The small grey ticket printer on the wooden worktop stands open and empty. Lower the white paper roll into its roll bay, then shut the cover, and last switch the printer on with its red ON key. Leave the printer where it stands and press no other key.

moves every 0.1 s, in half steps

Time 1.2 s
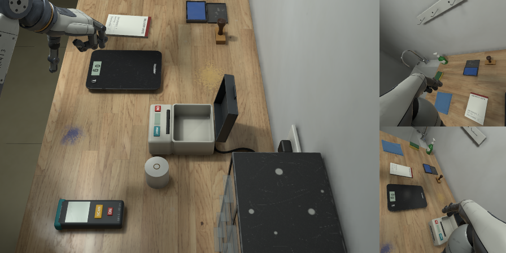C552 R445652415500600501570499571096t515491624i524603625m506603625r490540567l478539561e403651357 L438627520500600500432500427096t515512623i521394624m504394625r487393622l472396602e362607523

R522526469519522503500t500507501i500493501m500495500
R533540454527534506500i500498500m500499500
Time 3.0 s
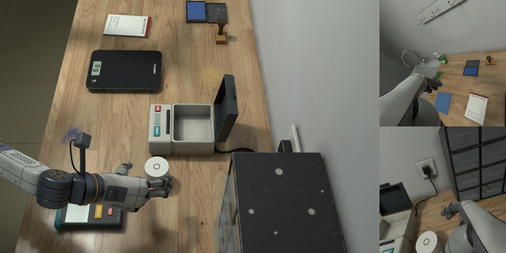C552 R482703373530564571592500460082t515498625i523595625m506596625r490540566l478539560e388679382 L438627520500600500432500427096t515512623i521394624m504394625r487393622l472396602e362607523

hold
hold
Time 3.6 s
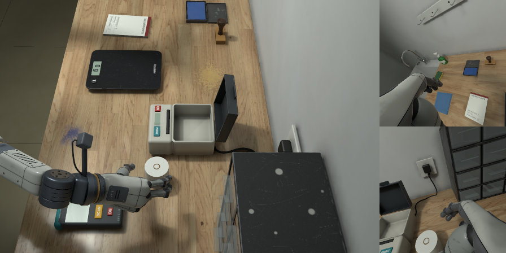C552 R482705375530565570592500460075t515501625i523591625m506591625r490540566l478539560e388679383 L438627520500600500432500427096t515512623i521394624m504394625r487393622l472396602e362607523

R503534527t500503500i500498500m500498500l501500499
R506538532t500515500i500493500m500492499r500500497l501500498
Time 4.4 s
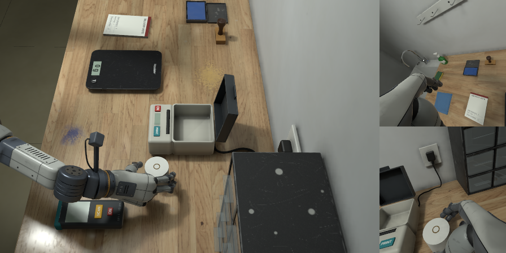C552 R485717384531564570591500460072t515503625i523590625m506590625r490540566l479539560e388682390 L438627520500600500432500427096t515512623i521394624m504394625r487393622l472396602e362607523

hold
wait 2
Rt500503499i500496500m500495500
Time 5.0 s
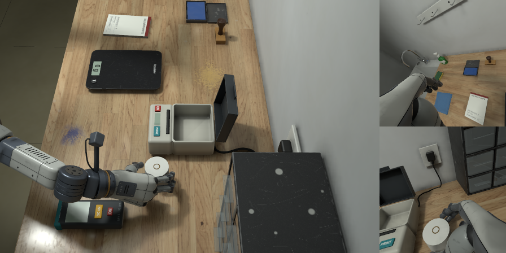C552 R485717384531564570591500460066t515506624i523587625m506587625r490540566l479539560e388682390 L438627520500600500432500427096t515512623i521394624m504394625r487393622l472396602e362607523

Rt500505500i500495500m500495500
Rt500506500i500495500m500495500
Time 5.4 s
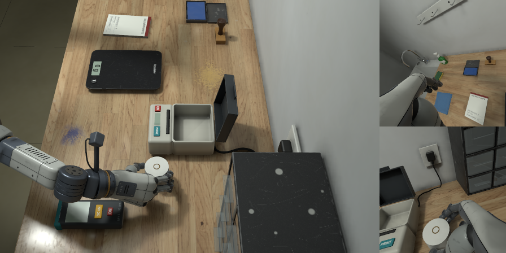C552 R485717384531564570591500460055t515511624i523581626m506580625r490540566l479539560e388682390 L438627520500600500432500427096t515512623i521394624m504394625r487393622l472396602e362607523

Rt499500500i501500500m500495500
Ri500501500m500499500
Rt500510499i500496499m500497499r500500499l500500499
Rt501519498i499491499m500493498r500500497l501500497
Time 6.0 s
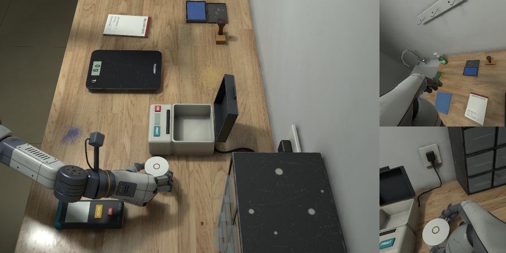C552 R485717384531564570591500460051t515513624i524580625m506579625r490540564l479539558e388682390 L438627520500600500432500427096t515512623i521394624m504394625r487393622l472396602e362607523

R499480501499500501500t502524496i499487499m500488498r500500497l501500497
R500460503496498502500l500500498
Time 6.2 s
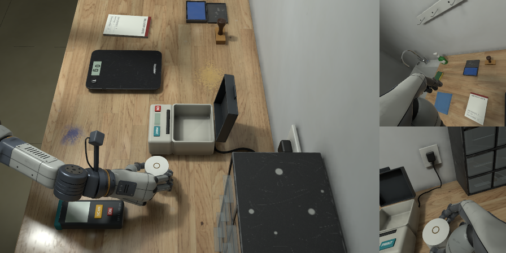C552 R485715384531565570591500460051t515513624i524580625m506578625r490540562l479540556e388682390 L438627520500600500432500427096t515512623i521394624m504394625r487393622l472396602e362607523

R502434504492496500500m500488497r500500497l500500498
R505412510485494502500
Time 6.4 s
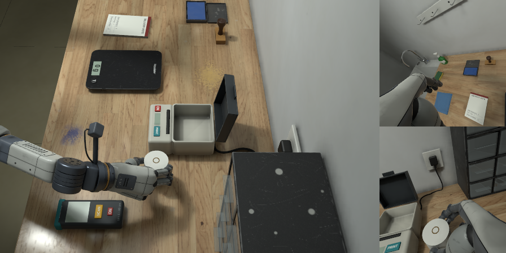C552 R485709384530567568592499461051t515513624i524580626m506578625r490540561l479539555e387681388 L438627520500600500432500427096t515512623i521394624m504394625r487393622l472396602e362607523

R513408525472492507500r500501497l500501498
R521420540462488509500e534484474
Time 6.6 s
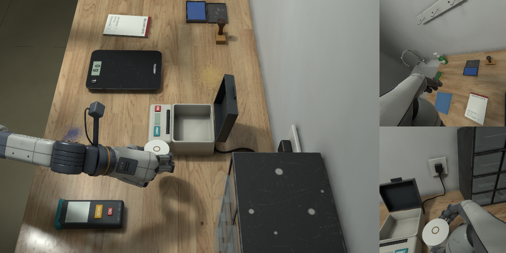C552 R485701385528572564593498462051t515513624i524579626m506578625r490540560l479540554e388680385 L438627520500600500432500427096t515512623i521394624m504394625r487393622l472396602e362607523

R530446551454484510500
R534472558450484511500m500489497r500501498l500501498
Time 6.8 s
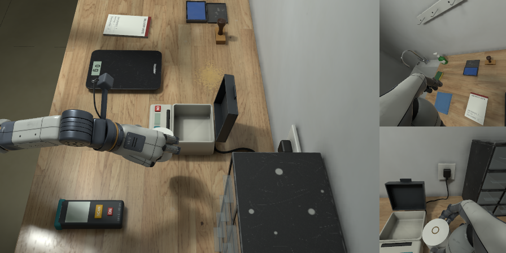C552 R489693391520585549595495470051t515513624i524579626m506578625r490541558l478540553e393678383 L438627520500600500432500427096t515512623i521394624m504394625r487393622l472396602e362607523

R536486562448484510500
R536490562448484510500
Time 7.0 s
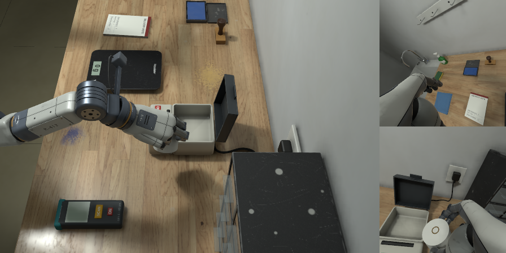C552 R492691397514593533597493477051t515513624i524579626m506578625r490541557l478541551e400676381 L438627520500600500432500427096t515512623i521394624m504394625r487393622l472396602e362607523

R536492562447484511500r499501499l500501500
R534494560450484511500
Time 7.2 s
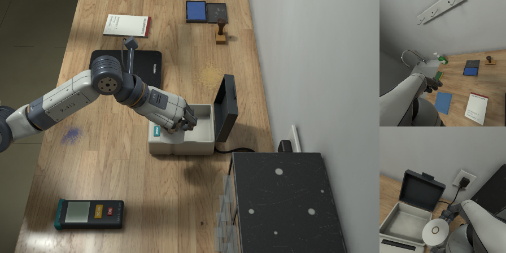C552 R496691403509599513599494484051t515513624i524579626m506578625r490542556l478541551e409672381 L438627520500600500432500427096t515512623i521394624m504394625r487393622l472396602e362607523

R533496562450484511500
R535502563450484511500
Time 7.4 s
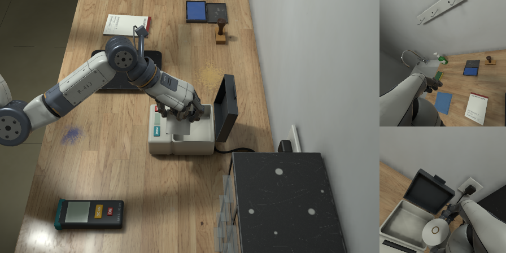C552 R499690409504600495599495491051t515513624i524579626m506578625r490542556l478542551e418667383 L438627520500600500432500427096t515512623i521394624m504394625r487393622l472396602e362607523

R536516565452484508500
R536530562461486508500
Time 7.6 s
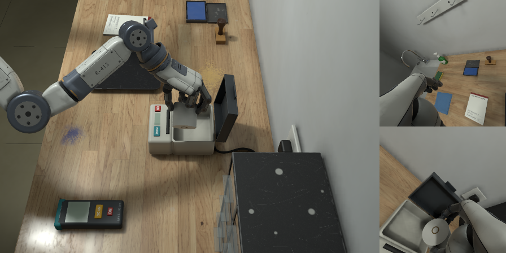C552 R503691415502597476600498497051t515513624i524579626m506578625r489542556l478542551e426663388 L438627520500600500432500427096t515512623i521394624m504394625r487393622l472396602e362607523

R528532549473490506500
R517528534485494502500
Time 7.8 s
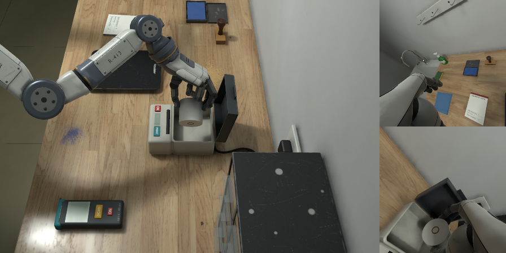C552 R507694420500594465600500501051t515513624i524579626m506578625r489542556l478542551e430662394 L438627520500600500432500427096t515512623i521394624m504394625r487393622l472396602e362607523

R508518518
hold
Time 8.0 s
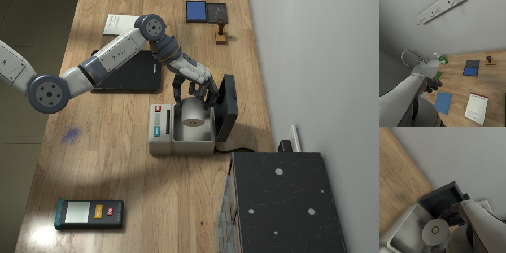C552 R508696422501593462600500502051t515513624i524579626m506578625r489542556l478542551e431662397 L438627520500600500432500427096t515512623i521394624m504394625r487393622l472396602e362607523

R499500501
hold
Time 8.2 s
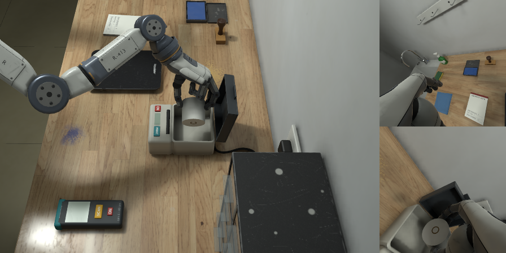C552 R508697422501593463600500503051t515513624i524579626m506578625r489542556l478542551e431662397 L438627520500600500432500427096t515512623i521394624m504394625r487393622l472396602e362607523

R499504501
R496518504
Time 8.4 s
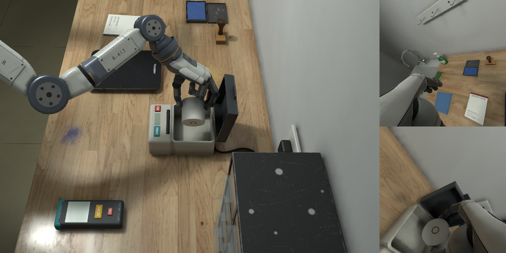C552 R508697422501593463600500503051t515513624i524579626m506578625r489542556l478542551e431662397 L438627520500600500432500427096t515512623i521394624m504394625r487393622l472396602e362607523

R493534505
R496544504
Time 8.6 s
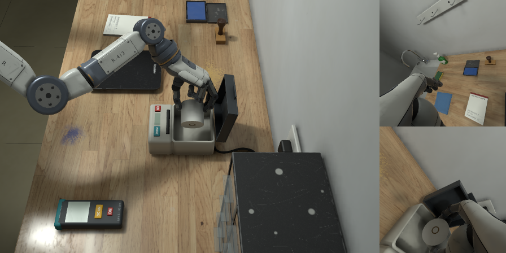C552 R507699423501593463600500503051t515513624i524579626m506578625r489542556l478542551e430664397 L438627520500600500432500427096t515512623i521394624m504394625r487393622l472396602e362607523

R497546503
R499540501t503525496r500501500
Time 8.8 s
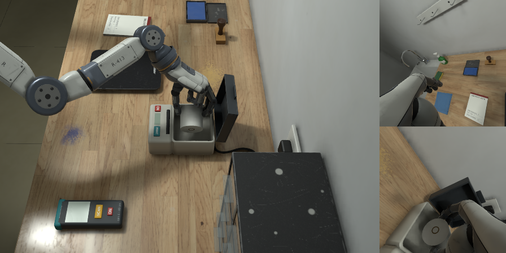C552 R507706423501593463600500503051t515513624i524579626m506578625r489542556l478542551e428665398 L438627520500600500432500427096t515512623i521394624m504394625r487393622l472396602e362607523

R500530500
R500522500
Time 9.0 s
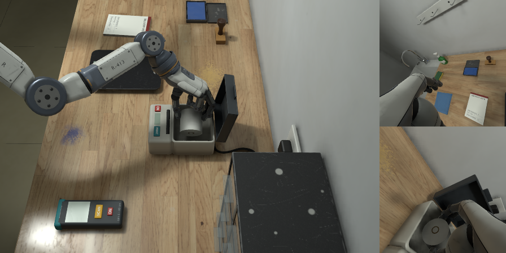C552 R507709423501593463600500503050t516513624i524580626m506578625r490543556l478542551e428666399 L438627520500600500432500427096t515512623i521394624m504394625r487393622l472396602e362607523

R500514500
hold
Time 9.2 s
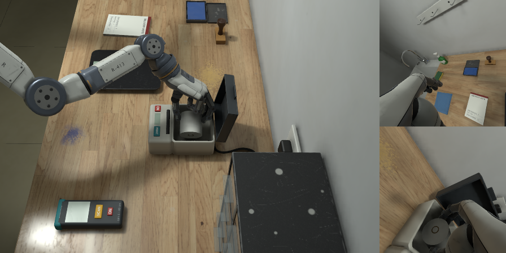C552 R507711423501593463600500503050t517513624i524580626m506578625r490543556l478542551e427666399 L438627520500600500432500427096t515512623i521394624m504394625r487393622l472396602e362607523

hold
Rt501523496i499488498m499490497
Rt500511499i499494499m500495499
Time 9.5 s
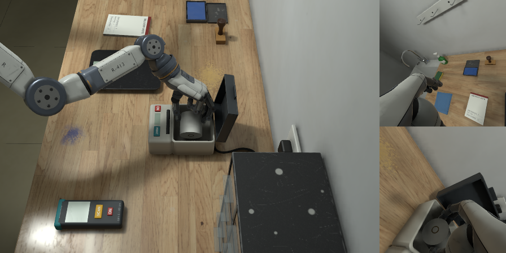C552 R507711423501593463600500503050t517513624i524580626m506578625r490543556l478542551e427666399 L438627520500600500432500427096t515512623i521394624m504394625r487393622l472396602e362607523

Rt500499500i500501500m501500500
Rt500498500i500502500m500502500
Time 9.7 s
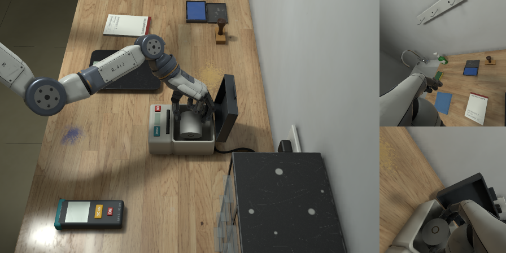C552 R507711423501593463600500503052t517512625i524580625m506578625r490543556l478542551e427666399 L438627520500600500432500427096t515512623i521394624m504394625r487393622l472396602e362607523

Rt500496500i500504500m500504500
Ri500504500m500504500
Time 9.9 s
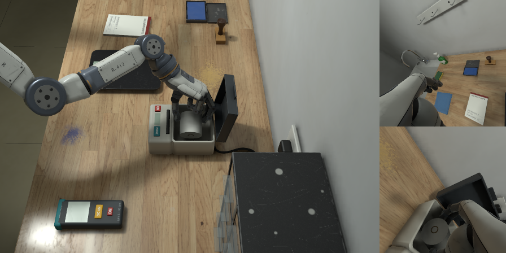C552 R507711423501593463600500503055t517511624i524582625m506579625r490543556l478542551e427666399 L438627520500600500432500427096t515512623i521394624m504394625r487393622l472396602e362607523

Rt500498500i500502500m500504500r500499501l500499501
Rt499500500r500498504l500500502
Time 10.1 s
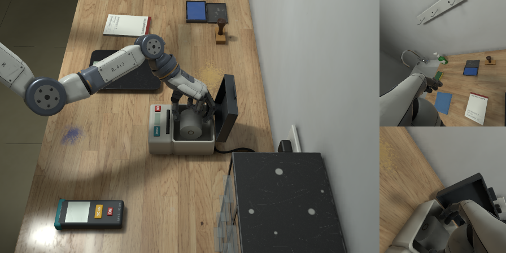C552 R507711423501593463600500503059t517509625i524584625m506583625r490543556l478542551e428666399 L438627520500600500432500427096t515512623i521394624m504394625r487393622l472396602e362607523

Rl500500502
R499490499r500500502l500500501
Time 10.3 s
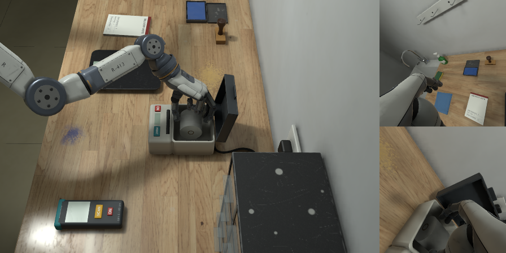C552 R507711423501593463600500503060t516509625i524584625m506584625r490541559l478542553e428666399 L438627520500600500432500427096t515512623i521394624m504394625r487393622l472396602e362607523

R499474499r500500501l500499501
R496454499505498497500r500500502l500500501
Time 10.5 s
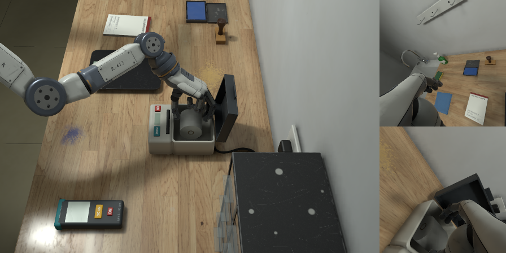C552 R507708423501593463600500503060t516509625i524584625m506584625r490541560l477541553e428666398 L438627520500600500432500427096t515512623i521394624m504394625r487393622l472396602e362607523

R489436498512498492500r500499503l501498503
R477432496522498488500r500499503l501498504
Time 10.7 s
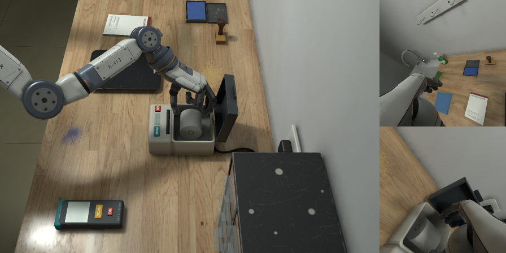C552 R506702423504594467600497504060t516509625i524584625m506584625r490541562l478541555e427665395 L438627520500600500432500427096t515512623i521394624m504394625r487393622l472396602e362607523

R468438493532496483500t499501500r500499503l501499502
R468450493532496483500r500500502l501500502
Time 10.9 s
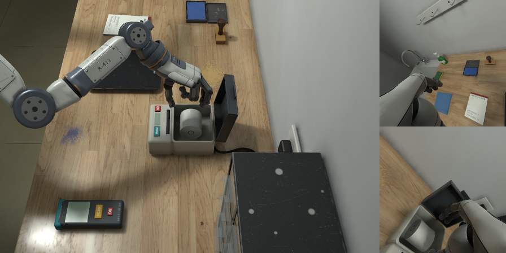C552 R503695423511597478599490504060t516509625i524584625m506584625r490540563l478539557e423666388 L438627520500600500432500427096t515512623i521394624m504394625r487393622l472396602e362607523

R476462494526498486500r500500502
R487480496515500492500l500500502
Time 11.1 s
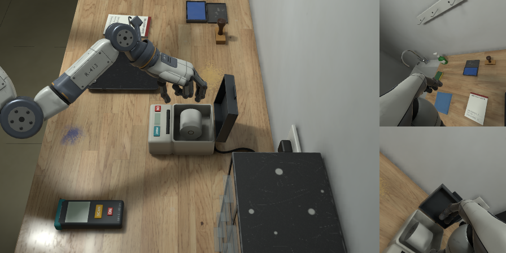C552 R500691423517598489599484504059t515510625i524584625m506584625r490540565l479540558e419667384 L438627520500600500432500427096t515512623i521394624m504394625r487393622l472396602e362607523

R494494497r500500501
hold
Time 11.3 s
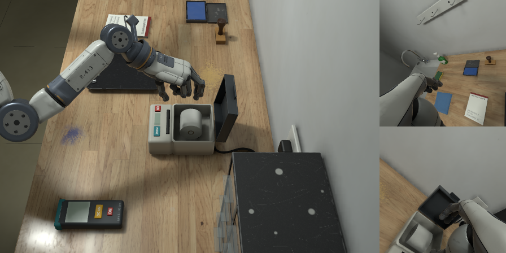C552 R499690422518598491598482503059t515510625i524584625m506584625r490540565l478540559e418668383 L438627520500600500432500427096t515512623i521394624m504394625r487393622l472396602e362607523

Rl501499501
R500500500500500500500
hold
Rt501500500
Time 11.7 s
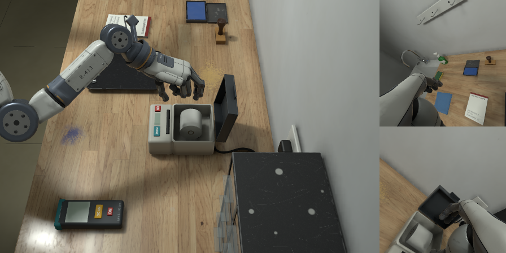C552 R499690422518598491598482503059t515510625i524584625m506584625r490540566l479539560e417668383 L438627520500600500432500427096t515512623i521394624m504394625r487393622l472396602e362607523

Rt519510501i501511499m500506501r500500502
Rt545533492i501529493m500524501r500501520l500499506
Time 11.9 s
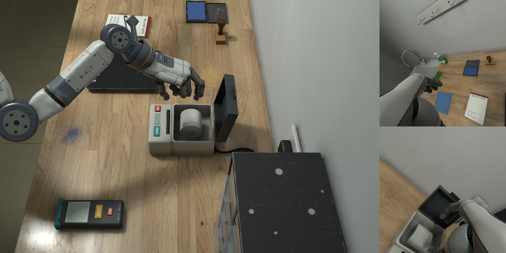C552 R499690422518598491598483503060t526514626i524591625m506588626r490540567l479539560e417668383 L438627520500600500432500427096t515512623i521394624m504394625r487393622l472396602e362607523

Rt553556475i502548480m499548492r496530550l495510531
Rt533570459i502541479m498553483r492582543l485546543
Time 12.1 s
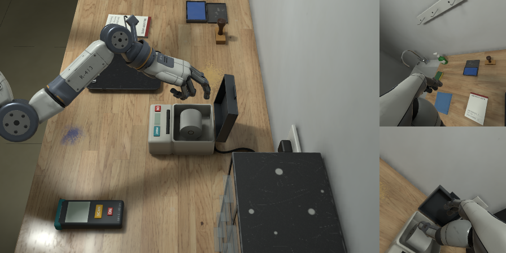C552 R499690422518598491598483503058t559539618i525614618m506610626r489542591l480538571e417668383 L438627520500600500432500427096t515512623i521394624m504394625r487393622l472396602e362607523

Rt498564457i501528480m498538482r493601509l480580519
Rt484540473m499518488r497574481l485572494
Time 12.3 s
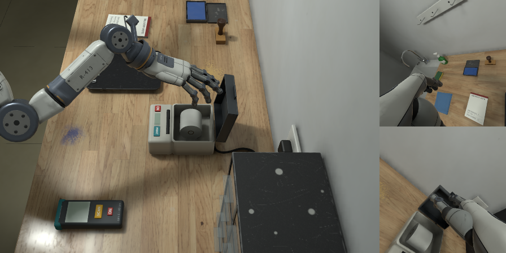C552 R499690422518598491598483503034t568593581i526639601m505645610r482629611l461600602e418668383 L438627520500600500432500427096t515512623i521394624m504394625r487393622l472396602e362607523

Rt487516490i500505494m500506494l491535485
Rt497499502i496490510m500491506r500504496l498507493
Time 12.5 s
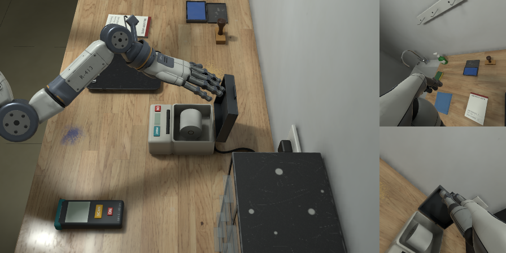C552 R499690422518598491598483503028t560601576i526641599m505648608r483643599l457618590e418668383 L438627520500600500432500427096t515512623i521394624m504394625r487393622l472396602e362607523

Rt496484511i491459527m499452518r501472517l500491506
Rt487471513i491427528m500409498r504422514l509455514
